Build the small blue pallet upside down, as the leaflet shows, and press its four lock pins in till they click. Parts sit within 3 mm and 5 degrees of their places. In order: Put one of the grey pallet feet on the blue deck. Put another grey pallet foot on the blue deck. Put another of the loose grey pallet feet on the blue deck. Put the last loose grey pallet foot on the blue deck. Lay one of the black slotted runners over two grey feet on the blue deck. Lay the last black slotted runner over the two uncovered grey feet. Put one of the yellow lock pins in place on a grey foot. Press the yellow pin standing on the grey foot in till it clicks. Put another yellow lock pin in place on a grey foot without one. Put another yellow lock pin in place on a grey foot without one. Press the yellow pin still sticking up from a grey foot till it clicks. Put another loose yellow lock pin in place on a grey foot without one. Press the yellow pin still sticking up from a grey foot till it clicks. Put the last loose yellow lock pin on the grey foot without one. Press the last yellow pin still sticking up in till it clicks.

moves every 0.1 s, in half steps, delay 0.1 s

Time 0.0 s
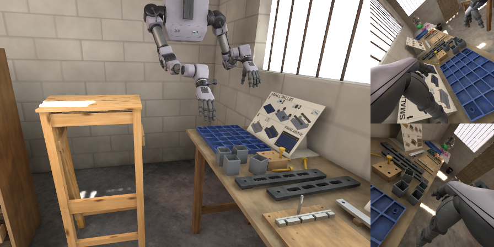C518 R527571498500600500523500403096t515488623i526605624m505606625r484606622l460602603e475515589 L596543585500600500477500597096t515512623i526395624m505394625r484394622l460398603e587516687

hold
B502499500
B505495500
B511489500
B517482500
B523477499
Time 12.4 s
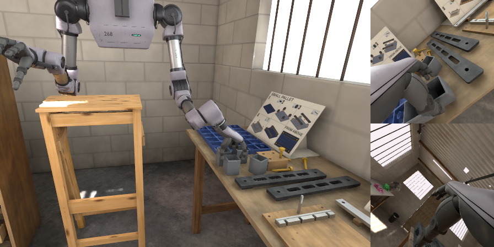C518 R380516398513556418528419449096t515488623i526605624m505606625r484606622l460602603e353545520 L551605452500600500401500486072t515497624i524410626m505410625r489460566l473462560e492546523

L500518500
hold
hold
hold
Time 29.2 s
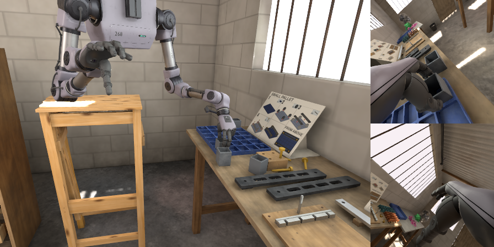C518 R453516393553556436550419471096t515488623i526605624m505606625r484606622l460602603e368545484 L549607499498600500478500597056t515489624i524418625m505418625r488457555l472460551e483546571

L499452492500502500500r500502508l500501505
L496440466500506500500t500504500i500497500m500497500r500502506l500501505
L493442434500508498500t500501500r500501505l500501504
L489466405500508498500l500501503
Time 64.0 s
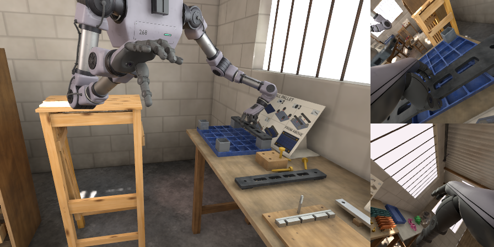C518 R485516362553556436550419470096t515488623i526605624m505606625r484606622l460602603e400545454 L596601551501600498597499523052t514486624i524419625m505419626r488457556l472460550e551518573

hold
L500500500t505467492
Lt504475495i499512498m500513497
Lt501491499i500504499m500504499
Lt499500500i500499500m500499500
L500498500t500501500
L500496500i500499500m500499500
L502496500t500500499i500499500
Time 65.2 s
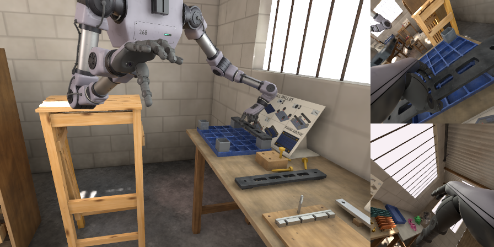C518 R485516362553556436550419470096t515488623i526605624m505606625r484606622l460602603e400545454 L596600551502600498597499523061t514491624i524415625m505414626r488458556l472460551e551518573

L500462480500492500500t501503500i500497500m500498500r500502506l500501505
L503458451500480500500i500501500m500502500r500500505l500501504
L503466417500468502500m500502500l500501504
L502472393498460502500t500499500
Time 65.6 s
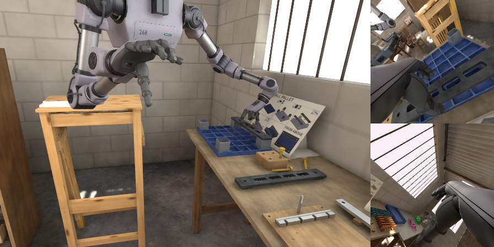C518 R485516363553556436550419470096t515488623i526605624m505606625r484606622l460602603e400545454 L597594546502600499596498529074t515498624i525409625m505409625r489460564l473462557e552514577

L501476387498458502500r500500501
L502478391500458500500
L501480389500458500500
L502484391498458500500
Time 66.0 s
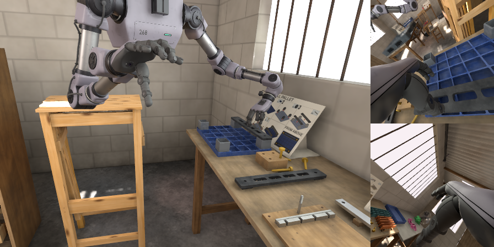C518 R485516363553556436550419470096t515488623i526605624m505606625r484606622l460602603e400545455 L597589524501600499583499555072t515497624i524409625m505410625r489460566l473462559e552517573

L503488387498458500500
L503492387498458500500
L501496387498458500500
L502500391500458500500
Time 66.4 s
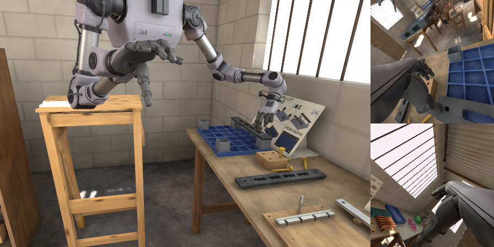C518 R485516362553556436550419470096t515488623i526605624m505606625r484606622l460602603e400545455 L598586501501600499563500578072t515497624i524410625m505410625r489460566l473462559e550525563

L501506389500458500500
L503510385500458498500
L502516391500460498500
L502524393500458500500
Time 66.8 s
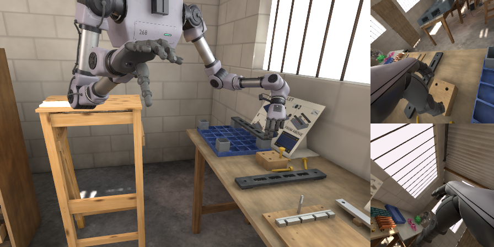C518 R485516362553556436550419470096t515488623i526605624m505606625r484606622l460602603e401545455 L598587478500600500537500593072t515497624i524410625m505410625r489460566l473462559e545534546

L502532393500458500500
L500542395500458498500
L501552401500460498500
L500562409500460498500
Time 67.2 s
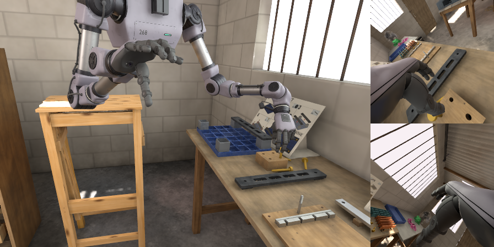C518 R485516362553556436550419470096t515488623i526605624m505606625r484606622l460602603e401545455 L599593456499600500508500600072t515497624i524410625m505410625r489460566l473462559e538539526

L501566417500462498500
L499558440502468498500
L499548460502476498500
L500526484
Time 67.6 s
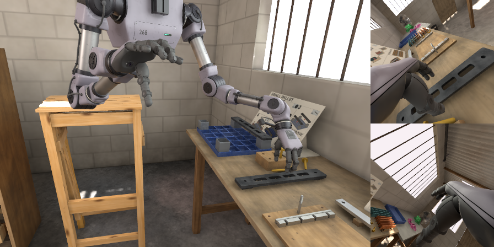C518 R485516362553556436550419470096t515488623i526605624m505606625r484606622l460602603e401545455 L599605439499600500482500598072t515497624i524410625m505410625r489460566l473462559e534538508

L502512496500496498500
hold
hold
hold
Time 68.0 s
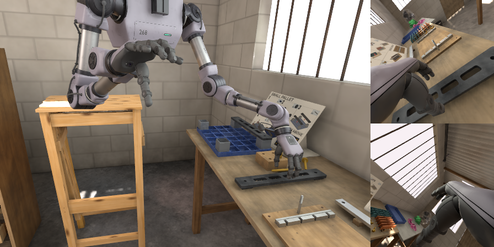C518 R485516362553556436550419470096t515488623i526605624m505606625r484606622l460602603e400545454 L599608436500600500476500597072t515497624i524410625m505410625r489460566l473462559e533537505

hold
L500502502
hold
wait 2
L498518502
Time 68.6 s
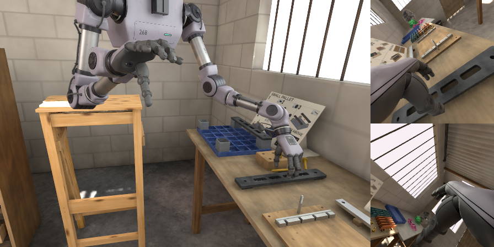C518 R485516362553556436550419470096t515488623i526605624m505606625r484606622l460602603e400545454 L599609437500600500477500597072t515497624i524410625m505410625r489460566l473462559e533537506

L496536502
L498542500
L500538498
L500522500
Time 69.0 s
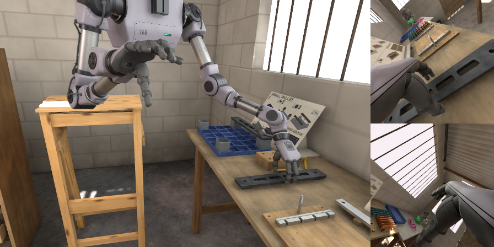C518 R485516362553556436550419470096t515488623i526605624m505606625r484606622l460602603e400545454 L599615437500600500477500597072t515497624i524410625m505410625r489460566l473462559e535536504

hold
hold
Lt500498500i500502500m500502500
Lt500494500i500505500m500505500
hold
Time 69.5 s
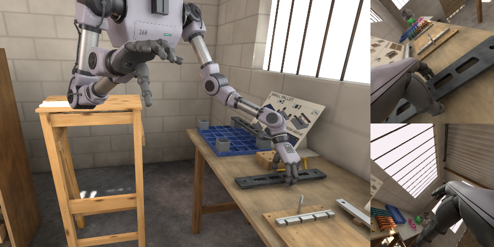C518 R485516362553556436550419470096t515488623i526605624m505606625r484606622l460602603e400545454 L599617437500600500477500597071t515496624i524410625m505410625r489460566l473462559e536535503

Lt500495500i500505500m500505500
Lt500495500i500505500m500505500
Lt500495500i500505500m500505500
Li500505500m500505500
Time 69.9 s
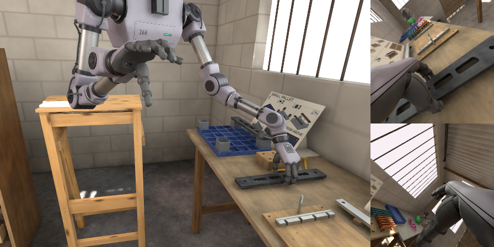C518 R485516362553556436550419470096t515488623i526605624m505606625r484606622l460602603e400545454 L599617437500600500477500597059t515490624i524416625m505416625r489460566l473462559e536535503

Lt500501500i500501500m500501500
Lt500489499i500505500m500505499r500500499
Lt501476497i499511499m500511498r500500497l500500498
Lt502467493i499516498m500515496
Lm500515496r500500497l500500497
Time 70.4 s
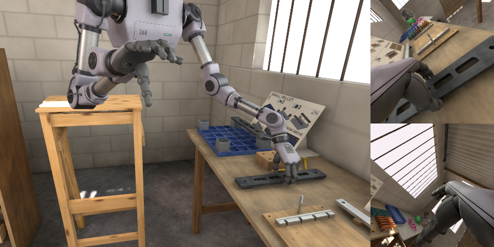C518 R485516362553556436550419470096t515488623i526605624m505606625r484606622l460602603e400545454 L599617437500600500476500597053t515487624i524419625m505419625r489460564l473462558e536535503

L500496500t503467492i499517497m500517495r500500497
L500474502l500500498
L498448504r500500497l500500498
L492422517m500517496r500500497l500500498
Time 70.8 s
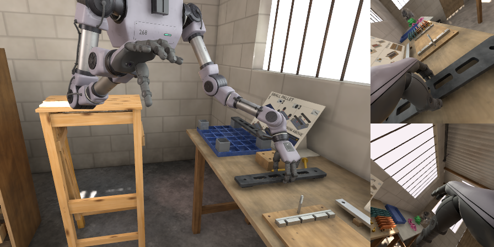C518 R485516362553556436550419470096t515488623i526605624m505606625r484606622l460602603e400545454 L599614437500600500477500597052t515486624i524420625m505419625r489460561l473462556e535536504

L482408532
L471410550r500499497l500499498
L467418560500496500500
L460434573502482500500
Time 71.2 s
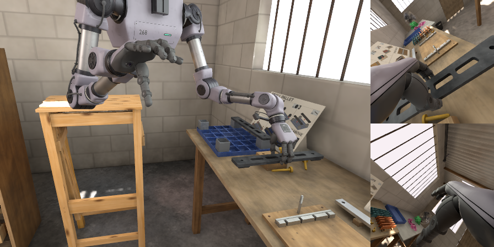C518 R485516362553556436550419470096t515488623i526605624m505606625r484606622l460602603e400545454 L594596445500600500476500597052t515486624i524420625m505419625r488459558l473462553e527542515

L453446582500466502500r500499499l500499498
L448460590500454502500
L448474592500452500500
L446484593500450500500
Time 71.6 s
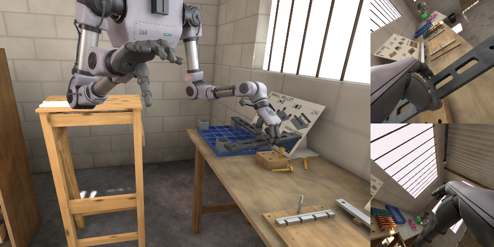C518 R485516363553556436550419470096t515488623i526605624m505606625r484606622l460602603e400545454 L584586462500600500453500588052t514486624i524420625m505419625r488458556l472461551e514546532

L444490595500450500500
L444498595500450500500
L446504595500450500500
L446508595500450500500
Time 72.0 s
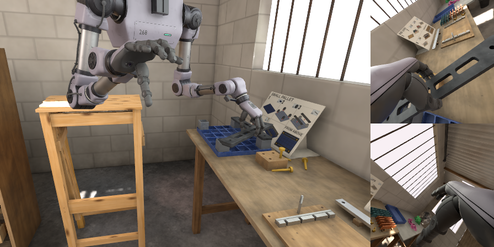C518 R485516362553556436550419470096t515488623i526605624m505606625r484606622l460602603e400545454 L573584481501600499425501566052t514486624i524420625m505419625r488458556l472461551e495546547

L446512595500452500500
L446516595500452500500
L444518595500450502500
L446520593502450500500
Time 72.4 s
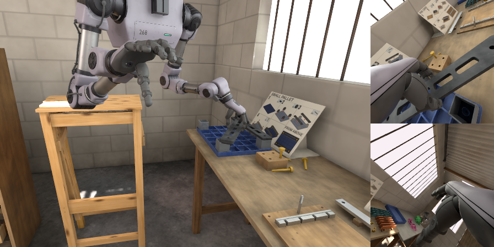C518 R485516362553556436550419470096t515488623i526605624m505606625r484606622l460602603e400545454 L562587501500600499407501536052t514486624i524420625m505419625r488458556l472461551e477539559

L448520590502452500500
L446522593500452500500
L448524592500452500500t505467492r500499499l500499500
L448524590500454500500
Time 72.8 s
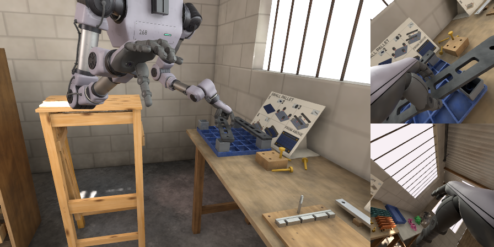C518 R485516362553556436550419470096t515488623i526605624m505606625r484606622l460602603e400545454 L551591520501600499400501502052t514486624i524420625m505419625r488458556l472461551e464529569

L451522584500460500500
L463516567500476500500
L475510547
L487504526
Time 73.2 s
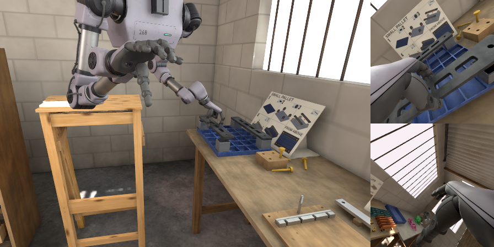C518 R485516362553556436550419470096t515488623i526605624m505606625r484606622l460602603e400545454 L542596536501600499402501479052t516487625i524420625m505420625r488457555l472460551e457519577

L493500511
L498500502502500500500
Lt502467492m500516496
L500498500
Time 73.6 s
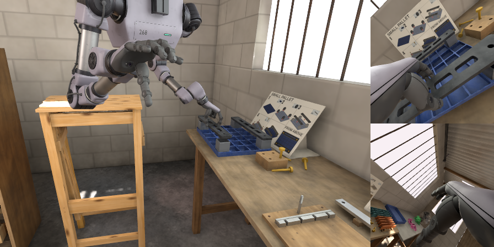C518 R485516362553556436550419470096t515488623i526605624m505606625r484606622l460602603e400545454 L540596538501600500402501479052t516487625i524420625m505420625r488457555l472460551e457516580

hold
hold
L500498500500502502500
L500498500502504502500
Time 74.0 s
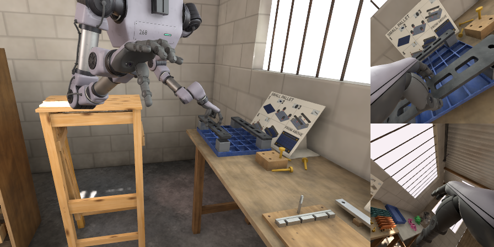C518 R485516362553556436550419470096t515488623i526605624m505606625r484606622l460602603e400545454 L540596538501600500402501479052t516487625i524420625m505420625r488457555l472460551e457516580

L502502500
L502506500
L500512500
L500518500
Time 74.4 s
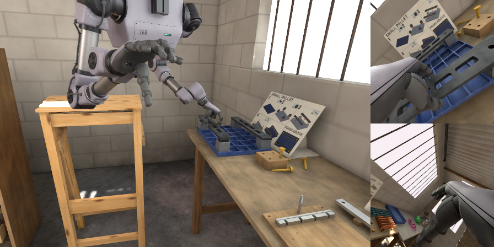C518 R485516362553556436550419470096t515488623i526605624m505606625r484606622l460602603e400545454 L540597538500600501402500481052t516487625i524420625m505420625r488457555l472460551e458517580

L500520500
L502518498
L500512500
Lt501467492
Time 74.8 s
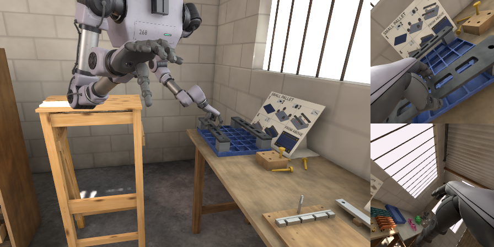C518 R485516362553556436550419470096t515488623i526605624m505606625r484606622l460602603e400545454 L540601538500600501402500481052t516487625i524420625m505420625r488457555l472460551e458518579

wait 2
Lt501483497i499509499m500508498
Lt501500500i500501500m500501500
L500498500i500499500m500499500
L500496500t500501500i500499500
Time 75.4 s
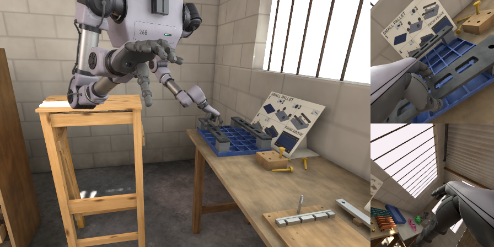C518 R485516362553556436550419470096t515488623i526605624m505606625r484606622l460602603e400545454 L540601538500600501402500480054t516488624i524419625m505419625r488457555l472460551e459518579

Li500499500m500499500
L500496500t500501500i500499500m500499500
L500496500t500504500i500495500m500495500r500500501
L500492500t500508500i501492500m500492500r500502505l500501504
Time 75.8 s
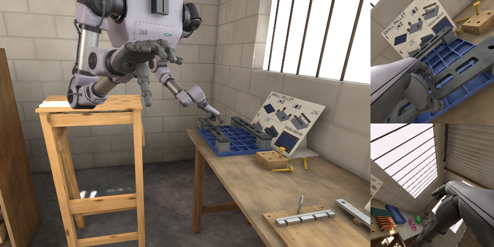C518 R485516362553556436550419470096t515488623i526605624m505606625r484606622l460602603e400545454 L540600538500600501402500481057t516490624i524417625m505417625r488457555l472460551e458518579

L502476498500502502500t500508500i501492500m500492500r500501505l501503505
L509458493500506502500t500505500r500501505l501502506
L537454476498516504500i500499500m500499500r500501505l500501504
L566460458497526508500t499500500r500501505l500500503
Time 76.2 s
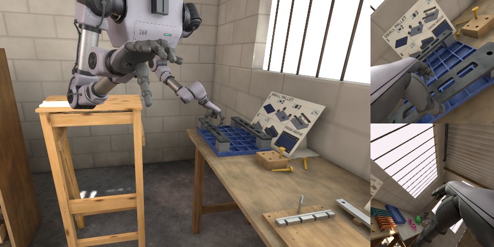C518 R485516362553556436550419470096t515488623i526605624m505606625r484606622l460602603e400545454 L542595537499600501401499484073t515498625i525409625m505409626r488458561l473462556e458517580

L586474442495530511500i500501500r500501504l500500502
L588486440497532510500t500499500
L576494445497528508500t500499500l500500501
L562498457499522506500
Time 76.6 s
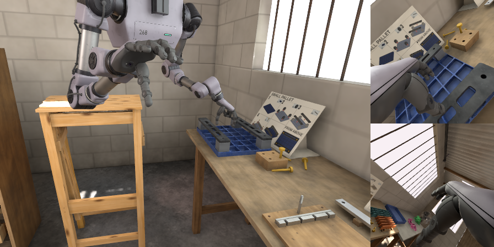C518 R485516362553556436550419470096t515488623i526605624m505606625r484606622l460602603e400545454 L558590526492600499400492505072t515497624i524410625m505410626r489460565l473462559e477524585

L534500476498512502500
L511500493
hold
hold
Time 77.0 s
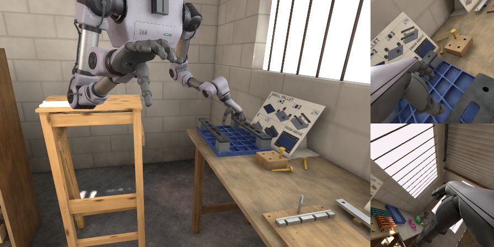C518 R485516362553556436550419470096t515488623i526605624m505606625r484606622l460602603e400545454 L564590521490599499401490513072t515497624i524410625m505410626r489460566l473462559e489528584

B502500500
B509498500
B522495500
B537492501
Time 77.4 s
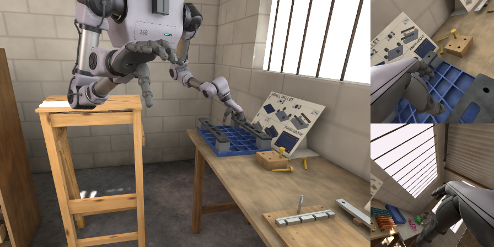C518 R486516361553556436550419470096t515488623i526605624m505606625r484606622l460602603e401545453 L565590520490600499401490513072t515497624i524410625m505410626r489460566l473462559e489527583

B550490501
B558488501
B559488501
B554489501
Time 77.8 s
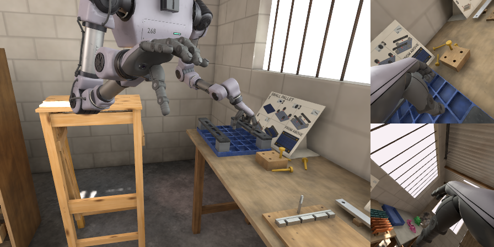C518 R498516343553556436550419471096t515488623i526605624m505606625r484606622l460602603e411545437 L576590502490600498401491512072t515497624i524410625m505410626r489460566l473462559e499527568

L500500500 B545491501
B530494501
B515497500
hold
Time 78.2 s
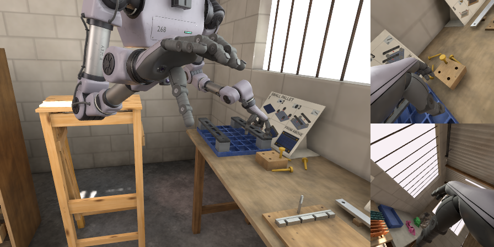C518 R507516328553556436550419471096t515488623i526605624m505606625r484606622l460602603e421545420 L586590487490600498401491512072t515497624i524410625m505410626r489460566l473462559e509528551

hold
hold
hold
hold
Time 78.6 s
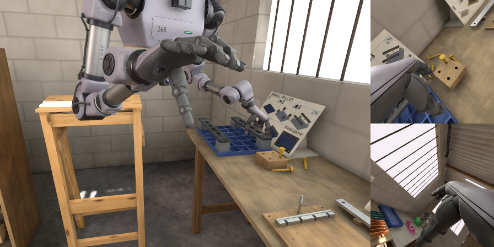C518 R507516328553556436550419471096t515488623i526605624m505606625r484606622l460602603e422545420 L585590488490600498401490512072t515497624i524410625m505410626r489460566l473462559e509528550

hold
L525492493500504498500t500498500i500503500m500503500
L555484486498508498500t500494500i499507500m500506500
L584482478498510498500t500491500i499509500m500509500
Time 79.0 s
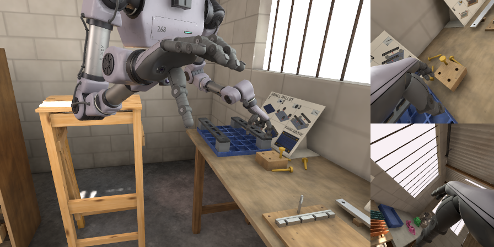C518 R507516328553556436550419471096t515488623i526605624m505606625r484606622l460602603e422545420 L588589487491600498401491514070t515496624i524411625m505411626r489460566l473462559e511528550

L596490475498512496500t500489500i499511500m500511500
L600500473498512496500t500489500i499511500m500511500
L602508474498512496500t500490500i499511500m500511500
L600516475496512496500t500490500i499511500m500511500
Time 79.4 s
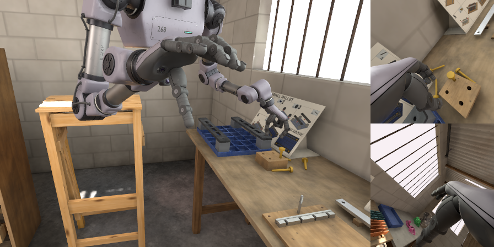C518 R507516328553556436550419471096t515488623i526605624m505606625r484606622l460602603e422545420 L608588481492600497403493522045t515484625i523424625m505424626r489460566l473462559e532528551

L598528475495514494500t500490500i500505500m500506500
L594540475497514494500t500492500i500505500m500506500
L590550476497512494500t500496500i500503500
L578560477498512496500t500498499m500502499
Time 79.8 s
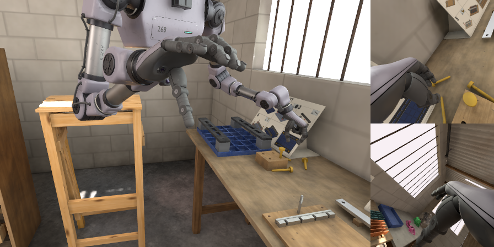C518 R507516328553556436550419471096t515488623i526605624m505606625r484606622l460602603e422545420 L628594476494600496405496532025t515473625i522433625m505433626r489460566l473462559e545532541

L568570480496512496500t501490498i499506499m500506498r500500499l500500499
L551562486497510494500t500498500i500501500m500502500r500500501l500501500
L531550492500508496500t500493498i500504499m500504499r500500499l500500499
L513532494500504498500t499504501i500498500m500498501r500500501l500500501
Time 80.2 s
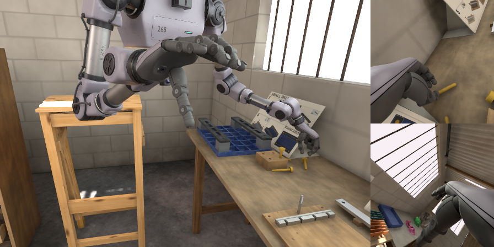C518 R507516328553556436550419471096t515488623i526605624m505606625r484606622l460602603e422545420 L642607473496600494408499539016t515468624i522437625m505437625r489460566l473463559e553537526

L506516497
L502504500500500498500
L500502500
hold
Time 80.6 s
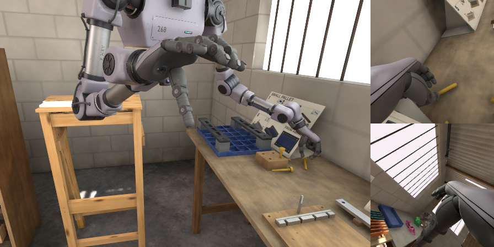C518 R507516328553556436550419471096t515488623i526605624m505606625r484606622l460602603e422545420 L643610473497600494408500540020t515471624i522435625m505436625r489460566l473462560e554537523

hold
hold
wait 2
L498498502
hold
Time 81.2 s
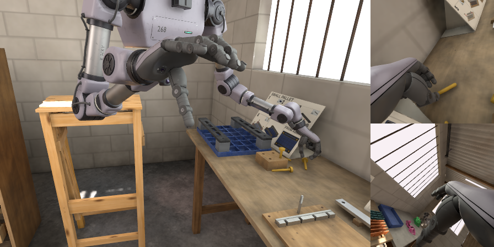C518 R507516328553556436550419471096t515488623i526605624m505606625r484606622l460602603e422545420 L643610472497600494408500540020t515471624i522435625m505436625r489460566l473462560e554538522

hold
hold
L500516500
L500530500
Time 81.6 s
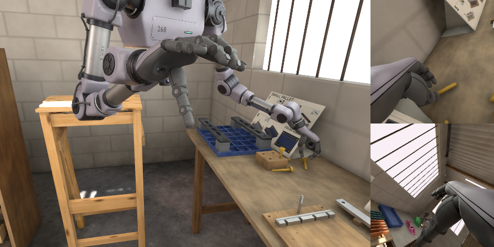C518 R507516328553556436550419471096t515488623i526605624m505606625r484606622l460602603e422545420 L643610473497600494408500540020t515471624i522435625m505436625r489460566l473462560e553537523

L500534498
L500530498
L500526500
L498524500
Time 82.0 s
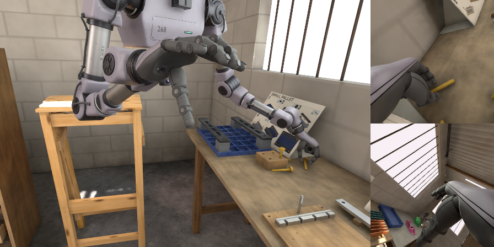C518 R507516328553556436550419471096t515488623i526605624m505606625r484606622l460602603e422545420 L643617473497600494408500540020t515471624i522435625m505436625r489460566l473462560e554539519

L498516500
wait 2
Lt500498500m500500501
Lt500494500i500504500m500504500
hold
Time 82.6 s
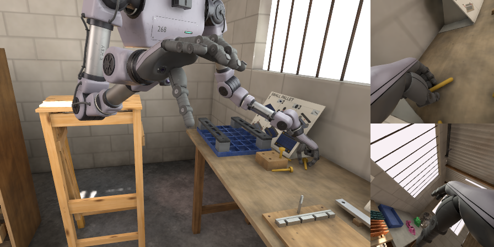C518 R507516328553556436550419471096t515488623i526605624m505606625r484606622l460602603e422545420 L643619472497600494408500540020t515471624i522435625m505437625r489460566l473462560e554539517

Lt500495500m500504500
Lt500495500i500504501m500504501
Lt500495500m500504501
Lt500494499i500505500m500504500
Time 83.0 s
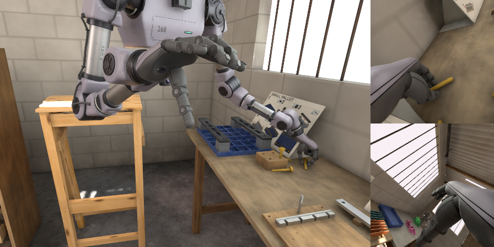C518 R507516328553556436550419471096t515488623i526605624m505606625r484606622l460602603e422545420 L643619472497600494408500540011t515466625i522439625m505441625r489460566l473462560e554539517

L498502502500502500500t500498499i499507499m500501500
L494482503504504496500t501495498i500504498m500502499
L491456505509510487500t502488497i500506498m500505498r500500498l500500498
L479434514517522472500t503481494i499507497m500508496r500500497
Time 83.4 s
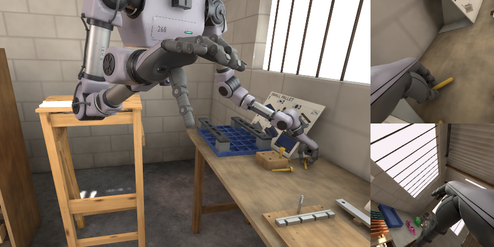C518 R507516328553556436550419471096t515488623i526605624m505606625r484606622l460602603e422545420 L643618473498600494409501541006t514465625i521443626m505443625r489460566l473462560e553539518

L467426526526532459500t503481493i499509497m500508496l500500497
L452428536531538450500t502482493m500509496r500500497
L446432540532538448500i499510496r500500497l500500498
L446444542529536452500t502483494l500500498
